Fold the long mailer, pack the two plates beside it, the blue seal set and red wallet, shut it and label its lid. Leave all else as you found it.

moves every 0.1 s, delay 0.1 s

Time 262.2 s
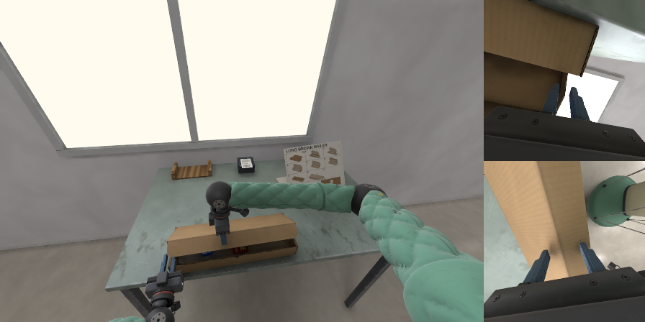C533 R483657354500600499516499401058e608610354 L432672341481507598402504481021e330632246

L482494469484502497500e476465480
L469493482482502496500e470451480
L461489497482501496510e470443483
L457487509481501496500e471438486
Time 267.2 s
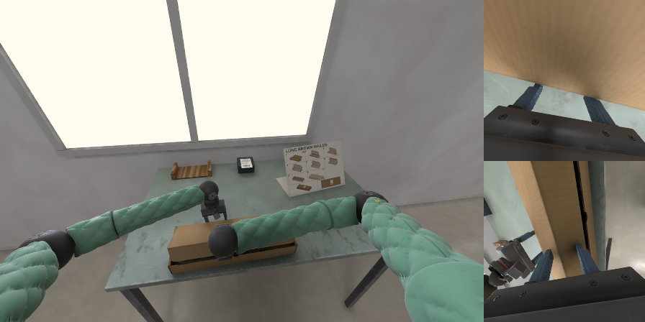C533 R483666352491584554513555417045e610616350 L470687393510600502402510484079e365620315

R500510502521500503497e497509497
R500511502520500503500
R500513501517500503495
R500515499507500501500
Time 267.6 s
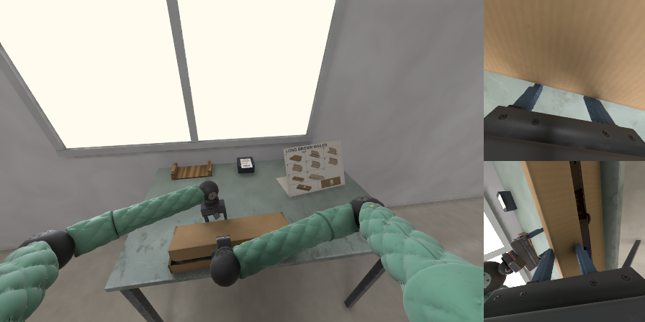C533 R483670351488566574510575435041e608620348 L470687393510600502402510484079e365620315

R501515497498500499500
R500510499496500499500
R500505501
hold
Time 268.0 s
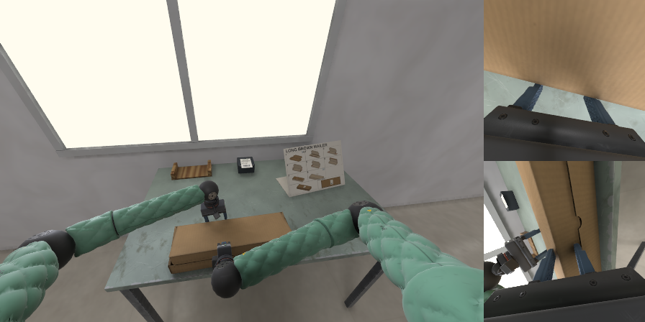C533 R483675350488564576510577437037e608623346 L470687393510600502402510484079e365620315

hold
R500508499502500500520
R501515495501500500525e499505498
R502518492494500499500e501503498
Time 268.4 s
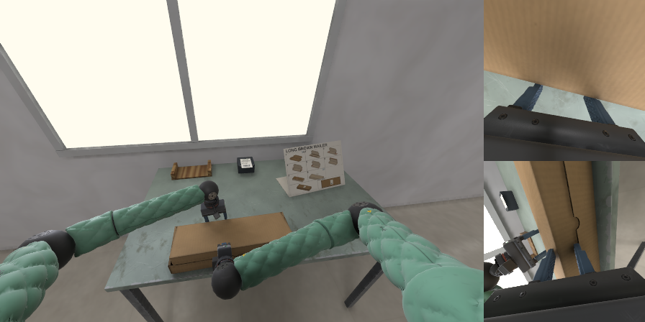C533 R483677349488563577510578438037e608624345 L470687393510600502402510484079e365620315

R502519491486500498525
R501517493486500498500
R501518494489500498500
R500516496
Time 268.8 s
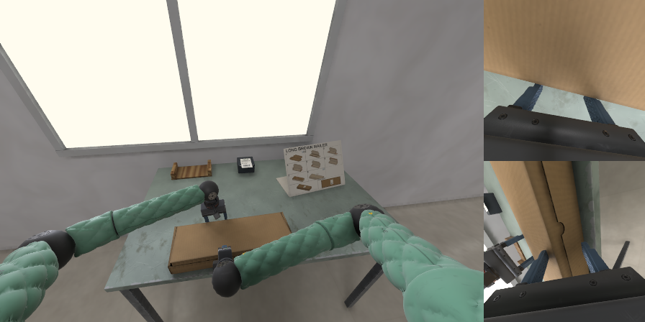C533 R484684346489574566512567427064e609625344 L470687392510600502402510484079e365620314

R500512497
R500508498
hold
hold
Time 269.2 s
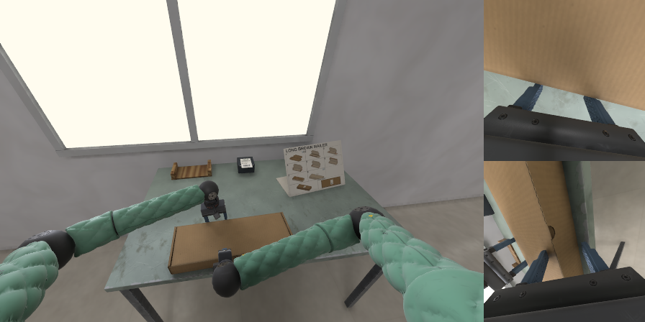C533 R484688346490576565512566425064e609627343 L470687392510600502402510484079e365620314

R500487498 L500486501
R500472499e501485509 L500472503
R502458504e503477512 L499464505
R505455511499500500497e508474512 L497467502500500500497
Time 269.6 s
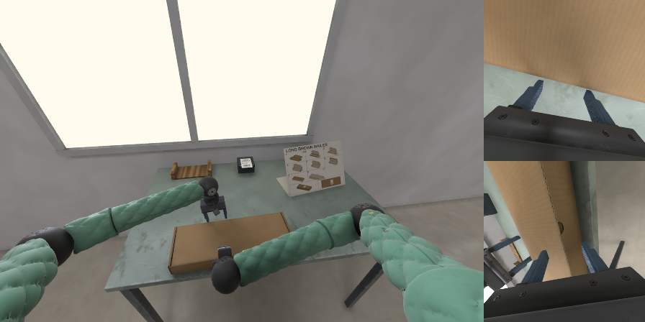C533 R484681346490576564512565425064e609625344 L470681393510600502402510484079e365618315

R509461526500500500500e515472509 L487474487500500502500
R511473541502500500493e519472506 L477483469499500505500
R512482550505500500500e520475503 L470488459499500507497
R511488552507501501495e518480501 L472490461499500507500
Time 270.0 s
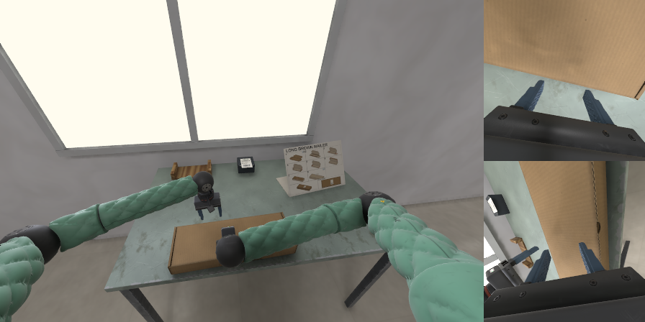C533 R488667359490575565512566426055e614614348 L464671386505600501401505484073e359613313

R512491554508501501500e516484499 L482493475499500504497
R512494555509501501495e514485499 L493496489499500502500
R513497555509500501500e512487499 L501500498499500501497
R512498554508500502495e508489500 L502500500
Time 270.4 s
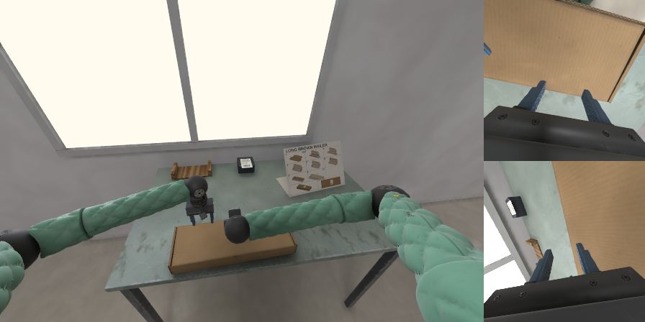C533 R493664382490567573510574434045e622607348 L457670378500600500401500484067e352611309

R512498552508501502500e506493500 L501499499500500500497
R511497552508501501495e503494501
R511498552508500501500e501496501 L500498498500500500497
R511498554508500501495e499496502
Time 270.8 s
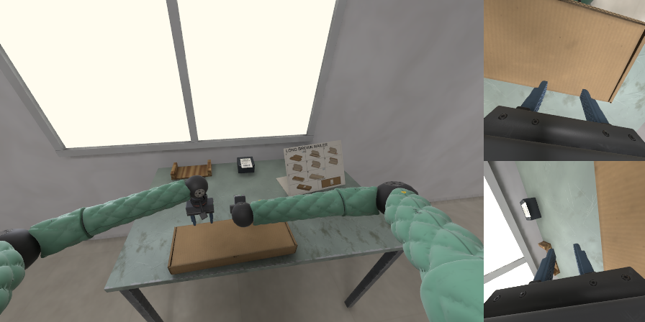C533 R497664404489559580508581442035e625603347 L457669377500600500401500484061e351610308

R511500553508501501500e496499503 L500499499500500500497
R510500553508501501496e492501504
R509501552508500501500e491503504 L500499499500500500497
R510499553508500501500e489503505
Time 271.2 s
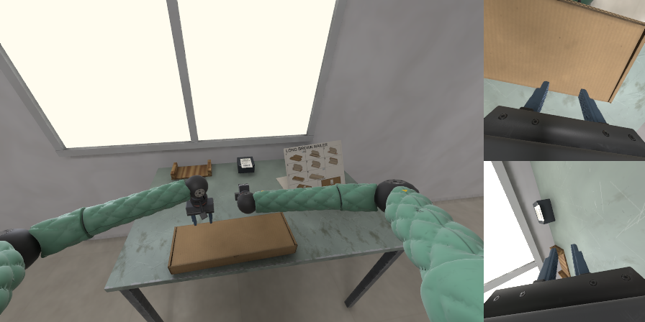C533 R502664427490549586507587451026e625601348 L457669377500600500401500484055e352610308

R510500553509501501500e487505505 L500499499500500500497
R510500553509501502500e484507506
R510502551509501502500e482508506 L500498499500500500497
R510502553509500501500e478511507
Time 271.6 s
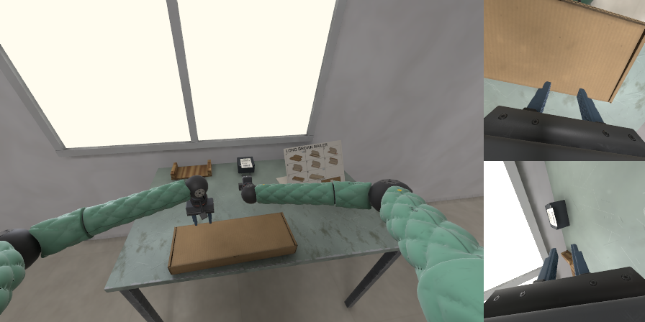C533 R506665450489538592505592462026e622602349 L457670377500600500401500484049e352610308

R509503552509500501500e475511508 L500498499501500500497
R510504551509501501500e472512508
R510504552509501501500e468514509 L500499498500500500497
R510505548508501501500e467515508
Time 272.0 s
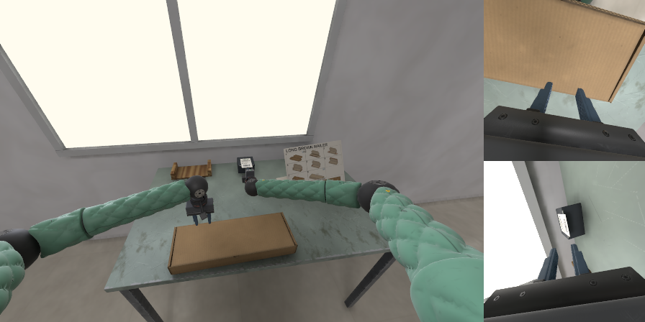C533 R510667472490526596503596474026e615605351 L457670377500600500401500484043e351610308

R506503530 L500499499500500500497
R502500511502500501500
L501498498500500500497
hold
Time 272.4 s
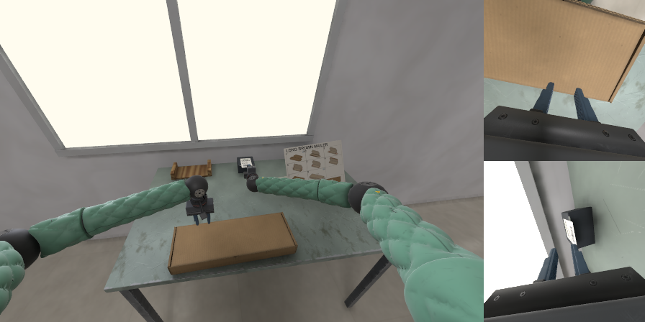C533 R513668483490521597502598479026e609608352 L458669377500600500401500484037e352610308

L501498499500500500497
hold
L500499500500500500497
R499498498
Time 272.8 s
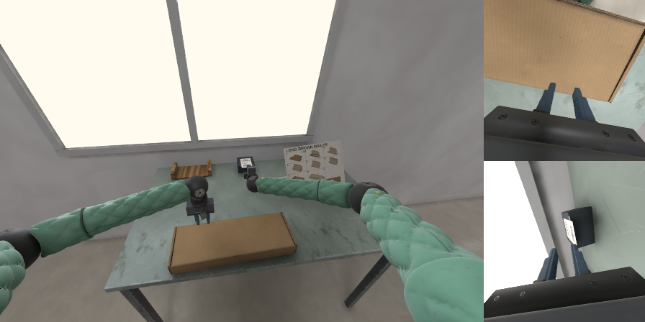C533 R512668483490521597502598480026e608608353 L458669377500600500401500484031e352610308

L500499499500500500497
L500499499
L500499499500500500497
hold
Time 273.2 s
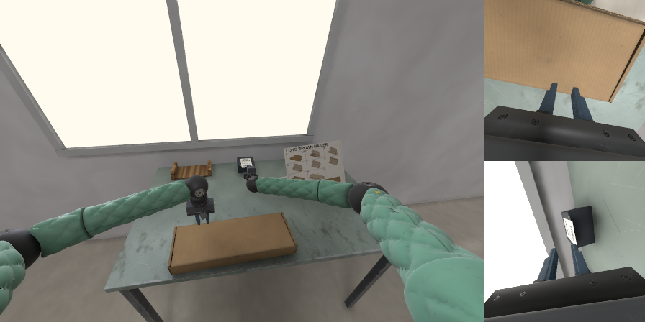C533 R512668482490521597502598479026e609608353 L458669377500600500401500484025e352610308

L500498499500500500497
hold
L500499499501500500497
R500499499 L500499499
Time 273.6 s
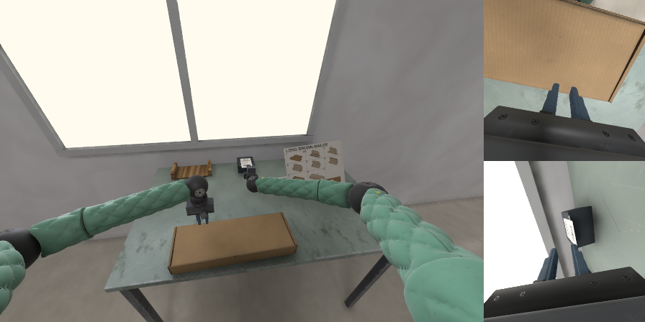C533 R512668482490521597502598479026e608608353 L458669377500600500401500484019e352610308

R500506508 L500499499500500500497
R499517520
R497522526 L500499499500500500497
R496519525
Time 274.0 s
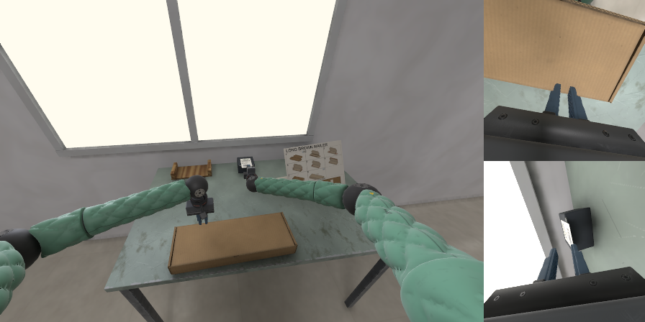C533 R512673488490521597502598480026e604610354 L457669378500600500401500484013e352610308

R497510523e462507508 L500498499500500500497
R499504519500500500497
R499498517 L501498498
R499499516
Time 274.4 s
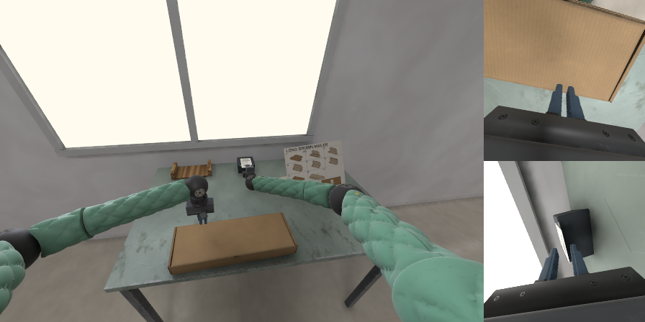C533 R511678497490521597502598480023e594613355 L458669377500600500401500484010e352610308

R498498511
R499499505
R500498500
R501498499500500500477
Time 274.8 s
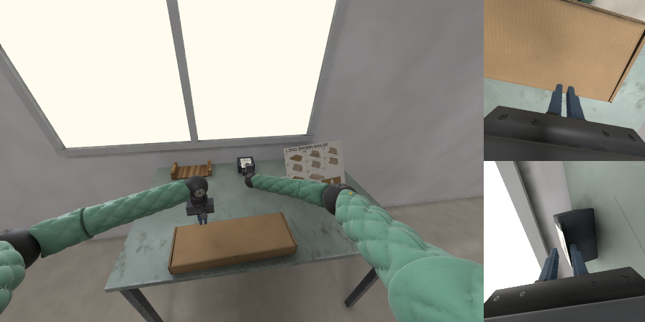C533 R510678502490521597502598479023e589613357 L458669377500600500401500484010e352610308

hold
hold
hold
hold
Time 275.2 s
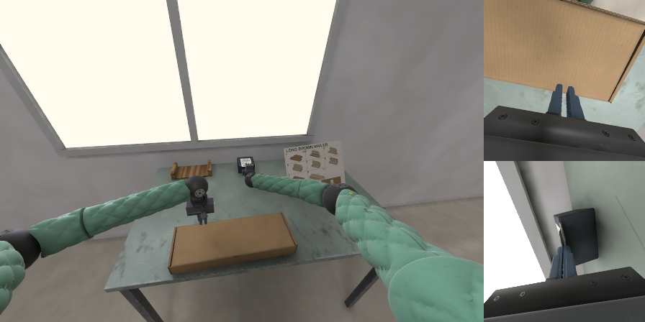C533 R511678502490521597502598479000e589613357 L458669377500600500401500484010e352610308

hold
R501491497 L500498500
R501483496 L499498500
R502476491 L499498500
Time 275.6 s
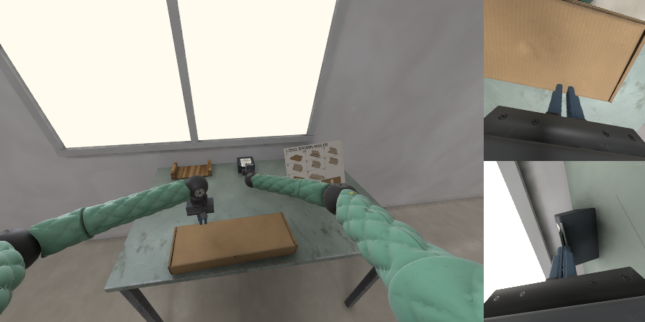C533 R511676502490521597502598480000e589613357 L458669377500600500401500484010e352610308

R501474485e509489502
R504471477e517487501
R502471470e521488498
R499480457e524495494
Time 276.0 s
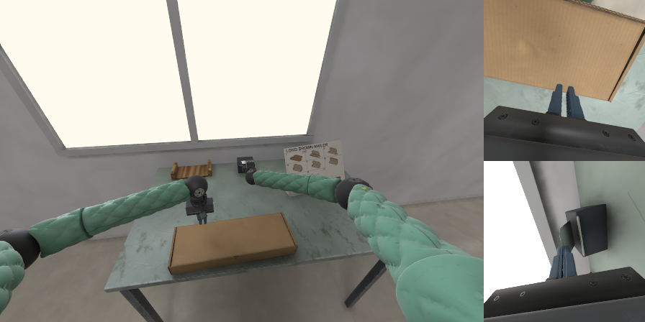C533 R511666495490521597502598479000e598607357 L457669377500600500401500484010e352610308

R493489448e520502492
R491495443500499500500e519506490
R490496442e517506490
R490498442e514508490
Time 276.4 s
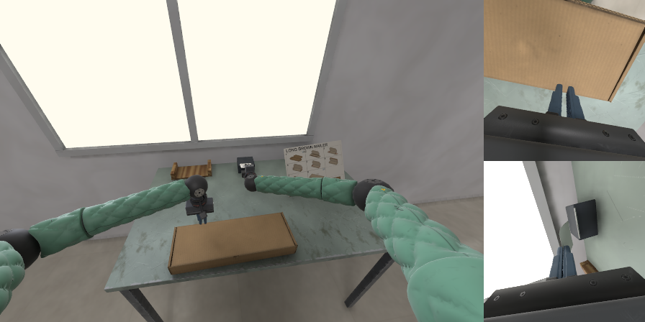C533 R509661474489521597502598479000e611605353 L457669378500600500401500484010e352610308

R490498442500499500500e513509490
R491499443e511509491
R491501441501499500500e509510491
R491501442501499500500e507510491
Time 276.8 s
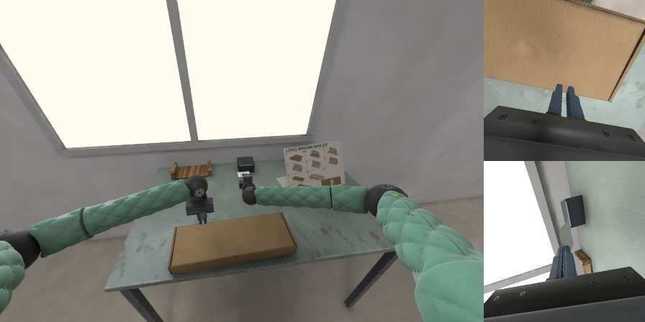C533 R505661451488521597503598479000e620607348 L457669378500600500401500484010e352610308

R491500441e506511491
R491500443e504512492
R491501442500499500500e503513492
R491500443e501512493
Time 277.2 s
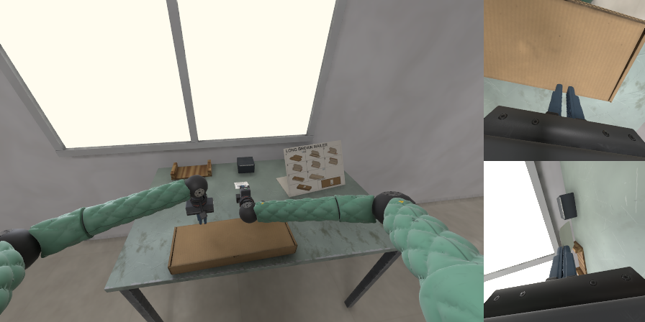C533 R501662427487521597503598479000e625611344 L457670378500600500401500484010e352610308

R491501442e500514493
R491500443e498514494
R491500442500499500500e497515493
R492500443e496515493
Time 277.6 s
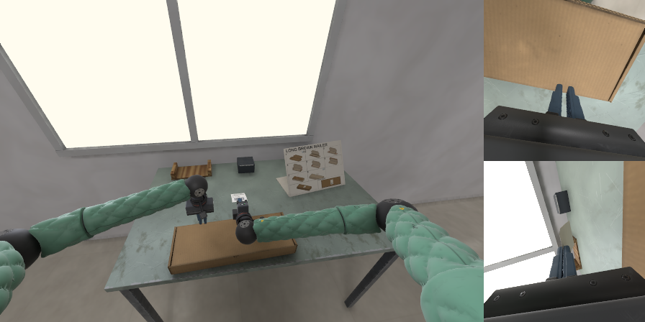C533 R498662404486521597503598479000e626616340 L457669378500600500401500484010e352610309

R492501442e495517493
R492500442501499500500e493519493
R492500443e492519493
R493502443e491520493
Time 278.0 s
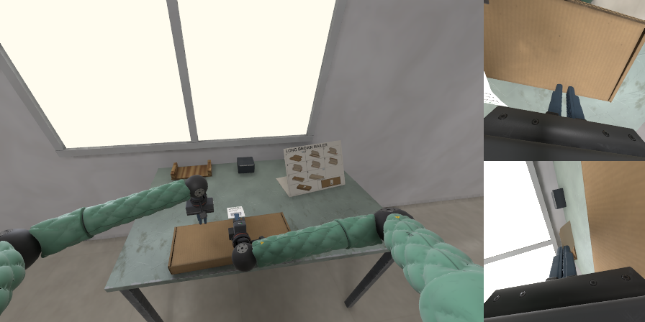C533 R495663380485521597503598479000e625622337 L457669378500600500401500484010e352610309

R494502446e490519493
R496501466
R498499486
R500499498500500500500
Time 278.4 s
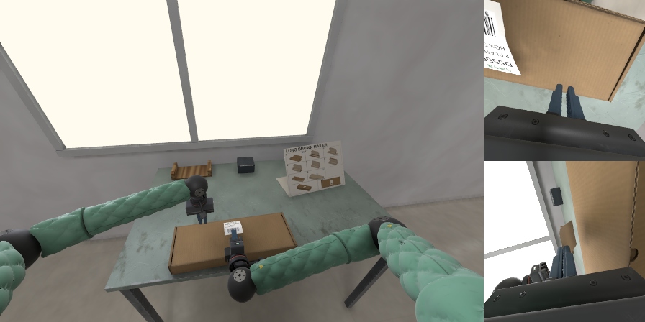C533 R492664363485521597503598480000e622630334 L457670379500600500401500484010e352611309

hold
R501499500
hold
R502499499 L500498498
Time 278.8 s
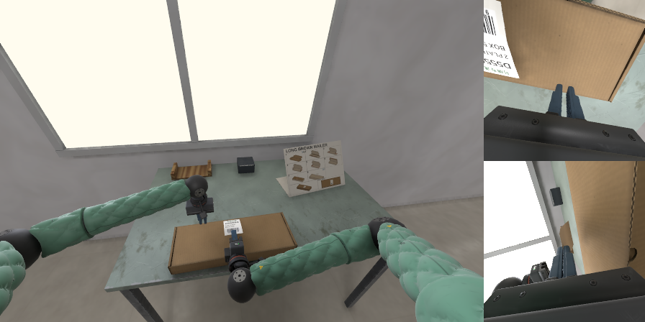C533 R492664363484521597503598479000e622630334 L457670378500600500401500484010e352611309

L501498497
hold
hold
hold
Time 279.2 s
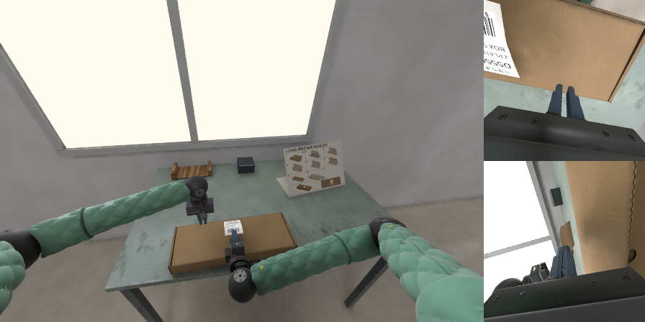C533 R493664363484521597503598479000e622630334 L457670378500600500401500484010e352611309

R510505500 L521499502
R517512500 L542499505e534508527
R516518499 L555498506e542509532
R508520498 L556498506e544508531
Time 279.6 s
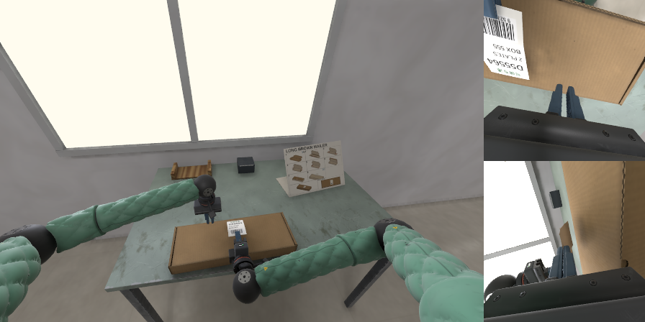C533 R497667363485521597503598480000e626630332 L468670380500600500401500484010e358612314

R502519496 L555501505e545510528
R499515495 L550506504e544511524
R499514494 L538517502
R499514494 L527527499
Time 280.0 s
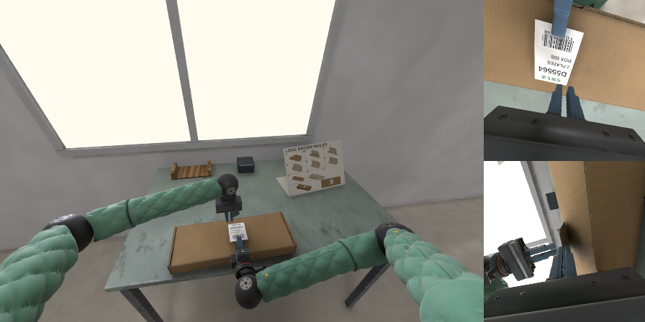C533 R497675362484521597503598480000e625632329 L489671382500600500401500484010e374615324

R499509495 L513524498
R499502497e499497503 L504514499
L499508499
L498508498
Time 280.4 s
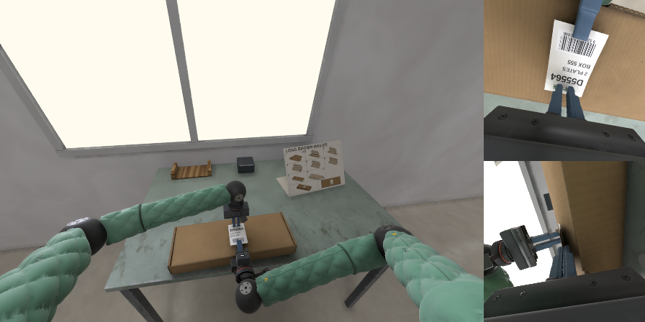C533 R498679360484521597503598479000e625634328 L494680382500600500401500484010e381621326

hold
L499503499
hold
hold
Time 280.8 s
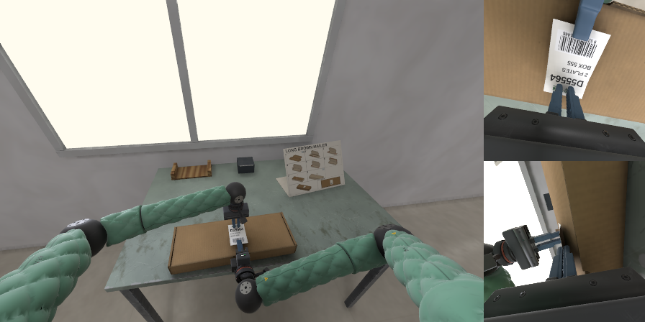C533 R498679361484521597503598479000e625633329 L494681382500600500401500484010e382621326

R500498499500500500510
R499498499500500500507
hold
hold
hold
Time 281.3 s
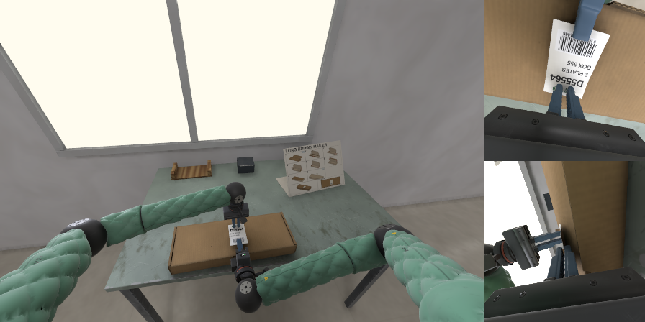C533 R498679361484521597503598479004e625633329 L494681382500600500401500484010e382621326

hold
R499499499500500500506
hold
hold
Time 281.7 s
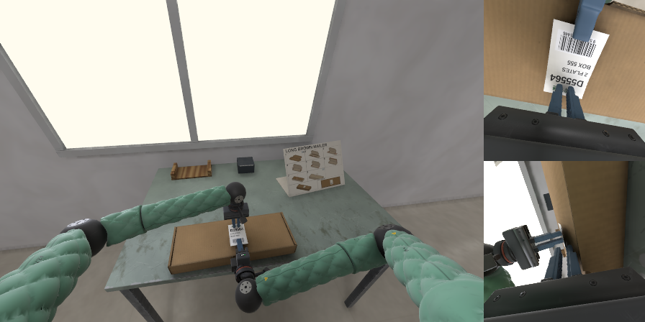C533 R498679361484521597503598479010e625633329 L494681382500600500401500484010e382621326

hold
R500498491
R502496478
R504495468
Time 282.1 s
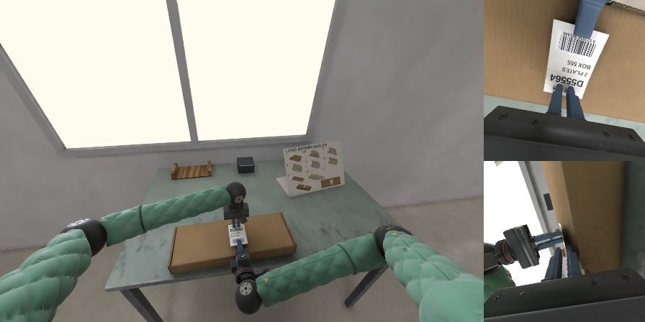C533 R498678359484521597503598479010e625634329 L494681382500600500401500484010e382621326

R505494466e502506494
R506499469499500499500e502504495
R506507476496500499500
R506517487491500498500
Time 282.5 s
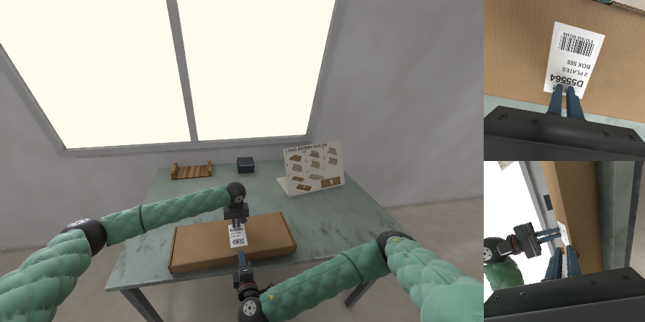C533 R500678346484522596504597478010e626637326 L494681383500600500401500484010e382621326

R506526497487500498500
R504524505489500498500e505496500
R501515509494500499500e501495504
R498505508 L499503495
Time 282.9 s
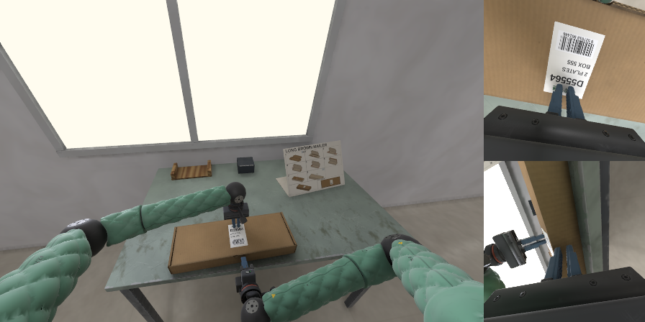C533 R502687346485537592506593464010e629637323 L494681383500600500401500484010e381621326

R499501504 L500503488
L502503480
R499500501 L503503476
L503503475
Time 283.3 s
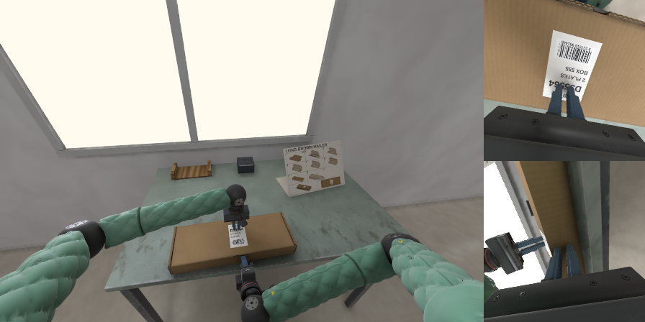C533 R502688347485537592506593463010e629637323 L495681378500600501401500484010e381622325

L503503475e498504496
L503503477
L503502477
L503502477
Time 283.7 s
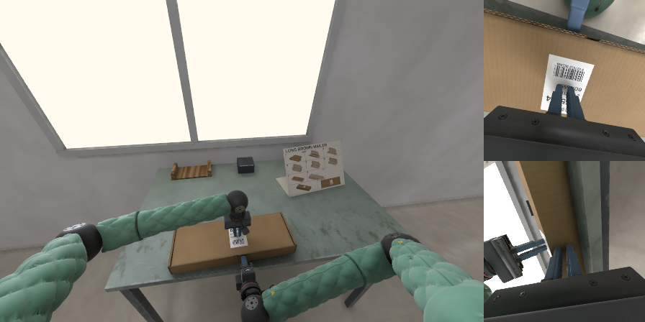C533 R502688347485537592506593463010e629637324 L496682370500600502401500484010e379623323

L503502477
L503502477
L503502478
L502502482
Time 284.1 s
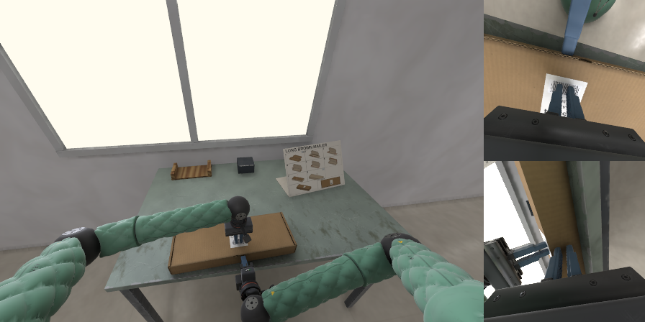C533 R502688347485537592506593463010e629637324 L497682362500600501401500484010e378626321

hold
L499501495
L499501497
hold
R499497496500500500507 L499496498
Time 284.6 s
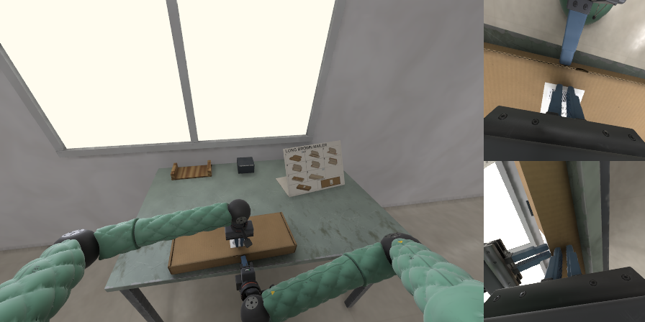C533 R502688347485537592506593463010e629637324 L498682359500600501401500484010e378627320

R500492488 L498487498
R501486478500500500522 L490475498500500500513e491488503
R502482472 L479468496e480482500
R501479468500500500518e499503498 L469464494500500500525
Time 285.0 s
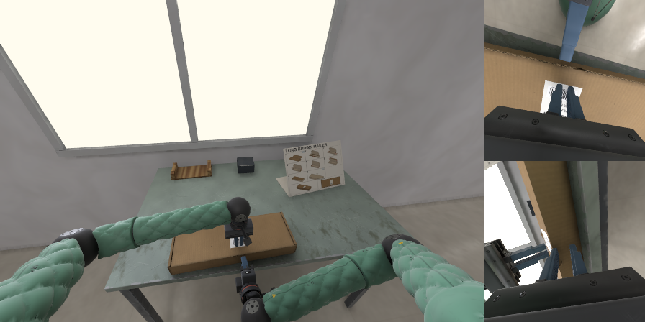C533 R503685343485537592506593463032e629637322 L497678358500600500401500484011e377625320

R501478467e498503498 L464465493
R501482473 L462465493500500500514
R501491486 L463466493
L471474494
